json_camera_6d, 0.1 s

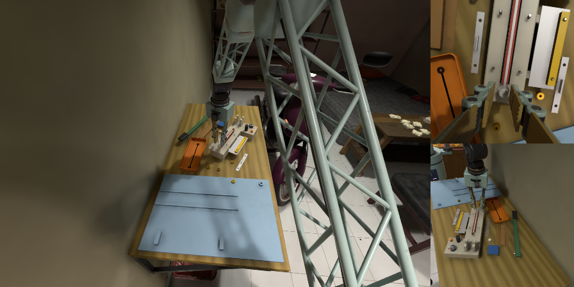R 23 -20 976, 0 73 68, 87 34 -36, 28. Camera 760, 0 -74 -68
{"arm": {"position": [0.023, -0.020, 0.976], "rotation": [0.493, -0.592, 0.637, 0.870, 0.336, -0.361], "gripper": 0.028}}

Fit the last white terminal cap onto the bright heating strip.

{"arm": {"position": [0.026, -0.053, 1.001], "rotation": [0.494, -0.588, 0.641, 0.870, 0.334, -0.364], "gripper": 0.028}}
